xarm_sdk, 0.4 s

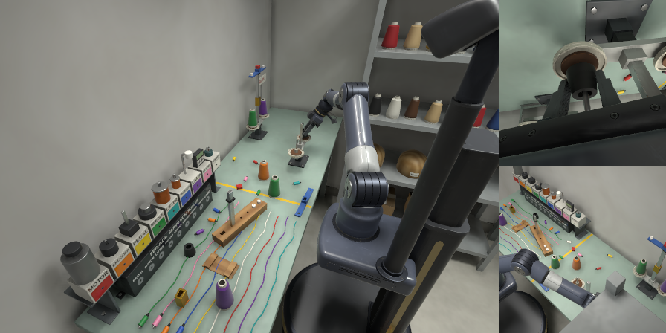R 386 -544 140, 48 14 -87, -26 96 0, 39. Base. Camera 125 785 830, 34 -75 -57, -92 -40 -2
arm.set_servo_cartesian([385.5, -544.0, 140.4, 179.8, 30.0, -164.8])
arm.set_gripper_position(299)
base.move(0.0, 0.0, 0.0)

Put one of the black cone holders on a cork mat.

arm.set_servo_cartesian([385.4, -543.7, 131.3, 179.8, 30.0, -164.8])
arm.set_gripper_position(224)
